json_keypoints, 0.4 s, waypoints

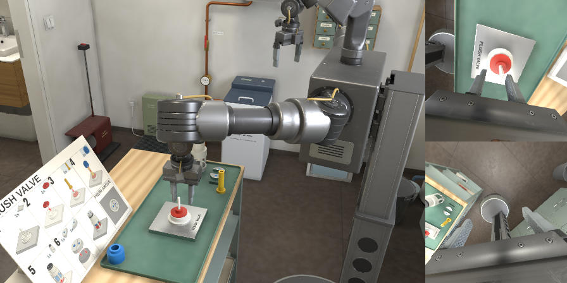R 314 -309 383, 0 0 -100, -48 -88 0, 110. L 447 325 90, 1 0 -100, 98 18 1, 42. Camera -42 1214 838, 35 -81 -47, -91 -41 2
{"right": {"points": [313.5, -308.6, 502.6, 344.5, -251.8, 382.5, 282.6, -366.1, 382.8]}, "left": {"points": [446.0, 325.3, 210.3, 477.0, 330.9, 90.5, 416.4, 319.7, 90.1]}}

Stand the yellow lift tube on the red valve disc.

{"right": {"points": [313.8, -310.1, 502.2, 344.7, -253.1, 382.1, 282.8, -367.4, 382.2]}, "left": {"points": [410.4, 168.1, 240.0, 440.6, 164.7, 119.9, 379.3, 171.0, 120.1]}}
